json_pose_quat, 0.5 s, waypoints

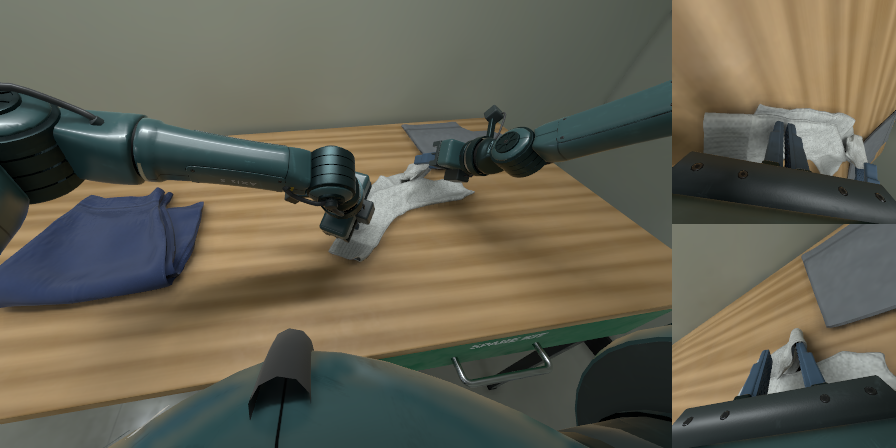R 587 -299 869, 80 25 -55, 4 -93 -36, 35. L 467 -106 820, 42 -28 -86, 70 -49 51, 4. Base. Head -9 46. Camera 108 -12 1192, 69 -11 -72, -15 -99 0
{"right": {"position": [0.587, -0.299, 0.869], "rotation": [0.172, -0.878, 0.063, -0.443], "gripper": 0.035}, "left": {"position": [0.467, -0.106, 0.820], "rotation": [0.232, 0.855, 0.446, 0.126], "gripper": 0.004}, "base": [0.000, 0.000, 0.000], "head": [-0.152, 0.799]}

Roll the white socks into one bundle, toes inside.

{"right": {"position": [0.587, -0.300, 0.867]}, "left": {"position": [0.462, -0.102, 0.815], "rotation": [0.229, 0.856, 0.447, 0.125], "gripper": 0.007}, "head": [-0.151, 0.796]}
